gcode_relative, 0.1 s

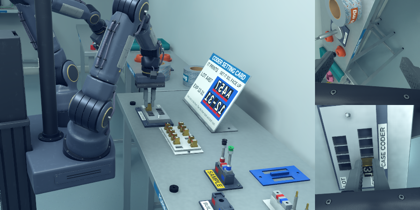R 364 15 56, 0 0 -100, -98 21 0, 15. L 349 409 208, 58 41 -71, -74 -11 -66, 110. Base. Camera -262 -1289 602, 42 83 -36, 90 -44 4

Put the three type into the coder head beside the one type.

T1 G91 G1 X-0.1 Y-0.1 Z-1.6 A0.0 B0.0 C0.0 S8.1
